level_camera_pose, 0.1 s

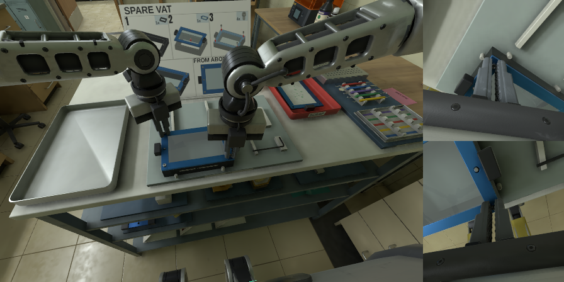R 47 348 252, 0 100 0, 100 0 2, 6. L -131 349 325, 0 100 0, 85 0 53, 7. Base. Head -10 50. Camera 412, 0 77 64, 100 0 0
R512587313500600500600500502006 L467587331500600500585500553007 B500500500 E500500

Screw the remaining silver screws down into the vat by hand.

R512587313500600500587500452000 L467587331500600500600500504000
